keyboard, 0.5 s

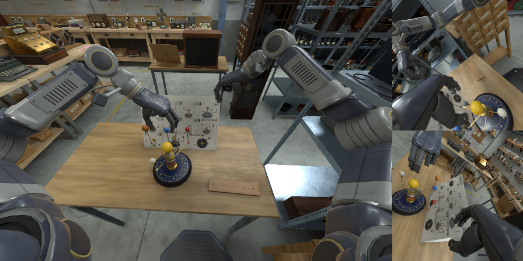R 123 308 463, 0 100 0, -87 0 49, 38, tips 15 20 124, 24 73 125, 6 73 125, -10 40 66, -21 39 60. L -120 328 327, 0 100 1, -100 0 5, 55, tips 15 -11 124, 24 -81 125, 6 -81 126, -10 -40 65, -22 -40 57. Base. Camera 1479, 0 73 69, 100 0 0

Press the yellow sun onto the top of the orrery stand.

R> x1 L> r45 x1
